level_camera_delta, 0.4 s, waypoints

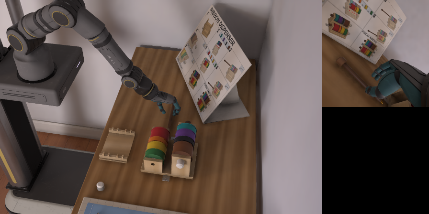R 32 992 981, 14 99 3, 98 -13 -16, 28, tips 12 19 104, 17 59 105, 4 60 105. Base. Camera 1024, 0 70 71, 100 0 0

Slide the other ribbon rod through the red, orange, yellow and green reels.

R511507514502500514501t500499500i500500500m500500500 B500500500
